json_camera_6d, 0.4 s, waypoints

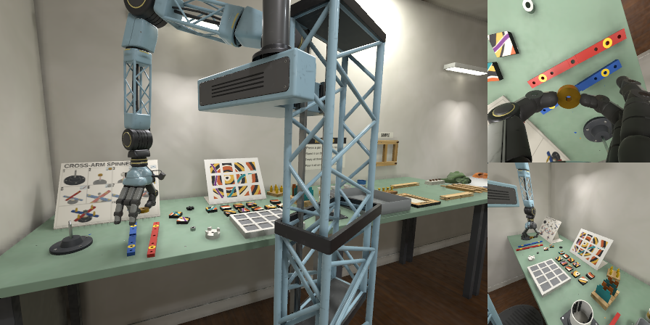R -393 188 862, 3 99 10, -23 10 -97, 35, tips 0 -30 157, 30 94 176, 0 28 160, -30 95 176. Base. Camera 392, 0 -99 -12
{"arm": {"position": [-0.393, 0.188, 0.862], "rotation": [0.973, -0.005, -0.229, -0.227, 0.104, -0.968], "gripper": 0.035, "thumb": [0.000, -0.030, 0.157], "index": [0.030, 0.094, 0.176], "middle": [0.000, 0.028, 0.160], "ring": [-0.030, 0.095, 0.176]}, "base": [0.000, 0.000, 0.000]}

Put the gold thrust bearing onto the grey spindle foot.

{"arm": {"position": [-0.544, 0.186, 0.796], "rotation": [0.955, 0.005, -0.296, -0.295, 0.107, -0.949], "gripper": 0.020, "thumb": [0.000, -0.015, 0.151], "index": [0.030, 0.095, 0.176], "middle": [0.000, 0.005, 0.149], "ring": [-0.030, 0.095, 0.176]}, "base": [0.000, 0.000, 0.000]}
